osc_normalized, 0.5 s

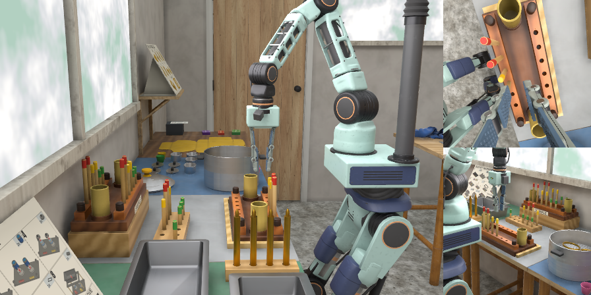R 342 87 193, 0 0 -100, 100 1 0, 26. Base. Camera 490 1442 541, -2 -98 -21, -100 2 0

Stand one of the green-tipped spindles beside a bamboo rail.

[0.579, 0.457, -0.062, -0.003, -0.003, 0.002, 0.58, 0.000, 0.000, 0.000]
